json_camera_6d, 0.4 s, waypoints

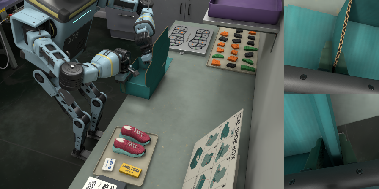R -90 -35 1461, 5 75 66, -40 62 -68, 29. L 80 -150 1604, 39 79 47, -40 61 -69, 2. Base. Camera 1751, -3 -76 -65
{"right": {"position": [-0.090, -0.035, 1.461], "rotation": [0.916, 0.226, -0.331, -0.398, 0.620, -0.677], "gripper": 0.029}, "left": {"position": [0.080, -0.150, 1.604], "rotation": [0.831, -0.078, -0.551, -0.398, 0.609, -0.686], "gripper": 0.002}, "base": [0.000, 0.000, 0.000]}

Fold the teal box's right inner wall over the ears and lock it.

{"right": {"position": [-0.094, -0.021, 1.457], "rotation": [0.914, 0.231, -0.333, -0.403, 0.607, -0.685], "gripper": 0.015}, "left": {"position": [0.080, -0.142, 1.611], "rotation": [0.824, -0.090, -0.560, -0.398, 0.612, -0.684], "gripper": 0.000}, "base": [0.000, 0.000, 0.000]}
